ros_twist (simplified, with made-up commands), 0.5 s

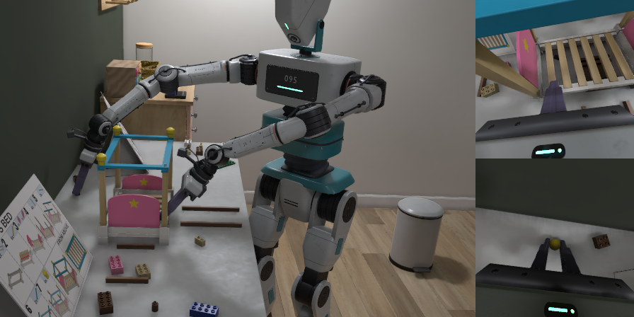R 584 -583 22, 23 -25 -94, -75 -67 0, 26. L 589 -141 69, 41 -46 -79, -74 -67 0, 0. Base. Camera 1603 900 772, -75 -57 -33, -62 78 6

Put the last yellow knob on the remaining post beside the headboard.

right_twist: {linear: {x: 0.001, y: 0.001, z: 0.033}, angular: {x: 0.00, y: 0.00, z: 0.00}}
right_gripper: {position: 0.000}
left_twist: {linear: {x: 0.000, y: 0.000, z: 0.000}, angular: {x: 0.00, y: 0.00, z: 0.00}}
left_gripper: {position: 0.000}
cmd_vel: {linear: {x: 0.000, y: 0.000}, angular: {z: 0.000}}
